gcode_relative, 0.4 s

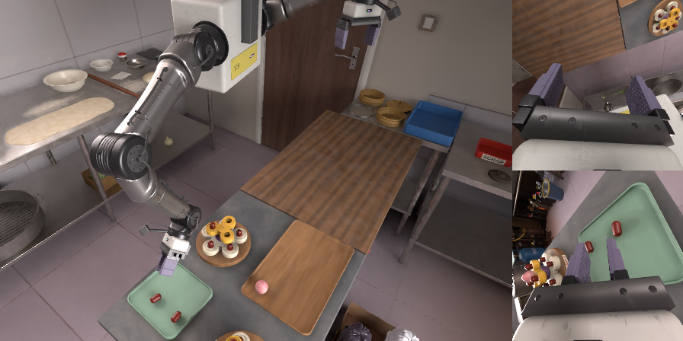R 117 -604 905, 2 -79 -61, -74 40 -54, 28. L 449 -8 1462, 0 -2 -100, -68 -74 2, 94. Base. Camera 563 -977 1740, -30 71 -64, 91 41 3

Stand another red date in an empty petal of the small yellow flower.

T1 G91 G1 X-6.6 Y-36.8 Z-32.4 A-0.7 B28.4 C-2.7 S27.6
